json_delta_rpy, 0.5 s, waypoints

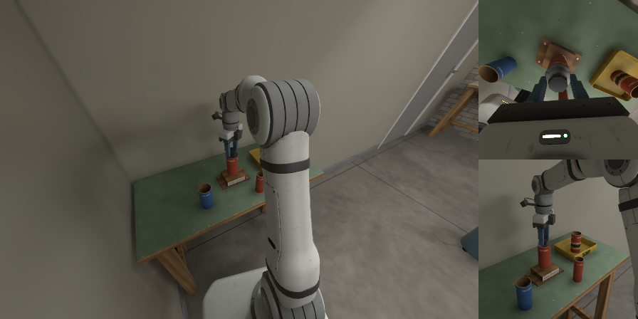R 592 33 183, 0 0 -100, 69 -72 0, 47. Base. Camera 7 131 624, 75 -17 -64, -22 -97 0

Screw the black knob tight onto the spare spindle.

{"arm": {"position": {"x": -0.3, "y": 0.4, "z": -1.0}, "rotation": {"roll": 0.0, "pitch": 0.1, "yaw": -22.4}, "grip": 0.00}, "base": {"forward": 0.1, "left": 0.0, "turn_left": 0.0}}
